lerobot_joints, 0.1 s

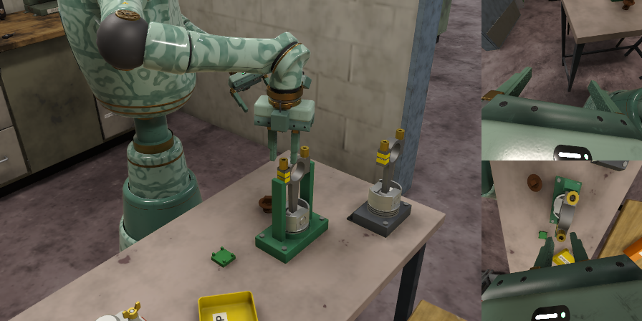R joints 43 84 -55 105 109 -93 159, 353 -479 1041, -1 -1 -100, 94 -35 -1, 32. L joints -7 43 -32 103 84 -28 118, 346 169 875, 47 -67 -57, -87 -44 -20, 110. Torso joints 469. Base. Camera 256 -1341 1555, 1 86 -52, 100 -3 -4
{"right_j1.pos": 42.9, "right_j2.pos": 84.2, "right_j3.pos": -55.4, "right_j4.pos": 105.5, "right_j5.pos": 109.2, "right_j6.pos": -93.1, "right_j7.pos": 159.1, "right_grip.pos": 29, "left_j1.pos": -7.1, "left_j2.pos": 43.3, "left_j3.pos": -32.1, "left_j4.pos": 102.8, "left_j5.pos": 83.9, "left_j6.pos": -28.2, "left_j7.pos": 117.8, "left_grip.pos": 100, "t1.pos": 468.9, "forward.pos": 0.0, "left.pos": 0.0, "turn_left.pos": 0.0}

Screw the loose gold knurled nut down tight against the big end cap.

{"right_j1.pos": 45.5, "right_j2.pos": 86.0, "right_j3.pos": -53.5, "right_j4.pos": 108.4, "right_j5.pos": 113.8, "right_j6.pos": -98.5, "right_j7.pos": 162.4, "right_grip.pos": 29, "left_j1.pos": -7.1, "left_j2.pos": 43.3, "left_j3.pos": -32.1, "left_j4.pos": 102.8, "left_j5.pos": 84.0, "left_j6.pos": -28.2, "left_j7.pos": 117.8, "left_grip.pos": 100, "t1.pos": 468.9, "forward.pos": 0.0, "left.pos": 0.1, "turn_left.pos": 0.0}
